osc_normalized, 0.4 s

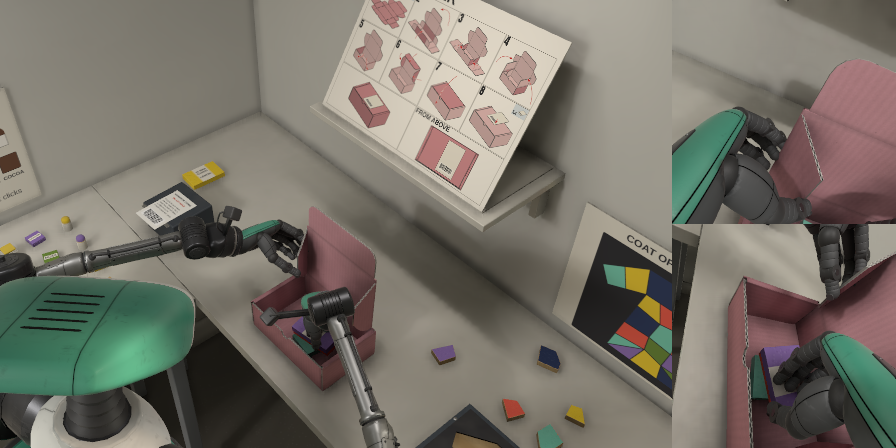R 517 56 860, -2 -2 -100, 66 75 -3, 19, tips 15 30 124, 21 64 126, 4 64 125, -12 65 121, -28 67 109. L 610 164 934, 27 -79 -55, -95 -32 0, 52, tips 17 -8 125, 21 -74 126, 4 -75 125, -13 -69 122, -27 -71 110. Base. Camera -154 -522 1972, 58 45 -68, 62 -78 0

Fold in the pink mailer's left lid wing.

[-0.022, 0.007, 0.229, 0.013, 0.001, -0.016, 0.59, 0.000, 0.000, 0.000, 0.001, 0.008, -0.001, 0.000, 0.000, 0.000, 0.000, 0.000, 0.000, 0.000, 0.000, 0.000, 0.054, 0.335, 0.162, 0.055, 0.005, -0.039, 0.23, -0.011, 0.049, 0.026, 0.005, -0.030, 0.012, -0.001, -0.014, 0.004, 0.000, 0.000, 0.000, 0.000, 0.000, 0.000, 0.000, 0.000, 0.001]
